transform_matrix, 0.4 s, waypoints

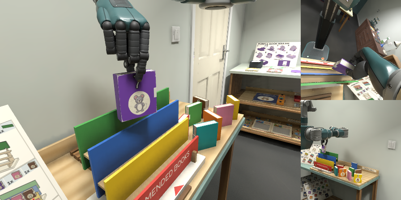R 440 111 314, -2 3 -100, -91 41 3, 9, tips 15 30 124, 16 62 126, 6 46 63, -10 42 56, -22 42 51. Base. Camera 219 344 373, 59 -74 -34, -79 -61 -5
matrix: -0.406 -0.914 -0.016 0.440 -0.914 0.405 0.032 0.111 -0.023 0.027 -0.999 0.314; gripper: 0.009; thumb: 0.015 0.030 0.124; index: 0.016 0.062 0.126; middle: 0.006 0.046 0.063; ring: -0.010 0.042 0.056; little: -0.022 0.042 0.051
base: 0.000 0.000 0.000

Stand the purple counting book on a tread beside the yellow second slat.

matrix: -0.093 -0.995 -0.023 0.404 -0.996 0.092 0.019 0.169 -0.016 0.025 -1.000 0.219; gripper: 0.000; thumb: 0.016 0.041 0.121; index: 0.017 0.050 0.122; ring: -0.011 0.042 0.056; little: -0.021 0.042 0.051
